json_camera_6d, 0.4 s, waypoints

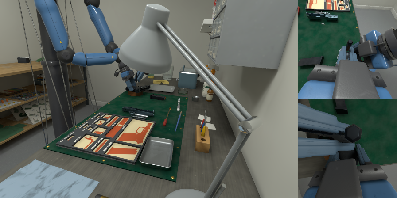R -110 -76 1130, 38 90 19, -30 31 -90, 55. L -78 -134 1095, -42 80 -43, -87 -20 46, 12. Base. Camera 374, 5 -94 -34
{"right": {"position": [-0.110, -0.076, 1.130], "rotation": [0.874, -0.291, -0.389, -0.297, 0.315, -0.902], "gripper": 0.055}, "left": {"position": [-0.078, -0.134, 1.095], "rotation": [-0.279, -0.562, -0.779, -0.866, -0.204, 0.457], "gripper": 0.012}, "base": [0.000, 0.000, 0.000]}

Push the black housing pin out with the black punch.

{"right": {"position": [-0.110, -0.076, 1.130], "rotation": [0.874, -0.289, -0.390, -0.298, 0.315, -0.901], "gripper": 0.046}, "left": {"position": [-0.079, -0.124, 1.100], "rotation": [-0.279, -0.564, -0.777, -0.864, -0.206, 0.460], "gripper": 0.000}, "base": [0.000, 0.000, 0.000]}
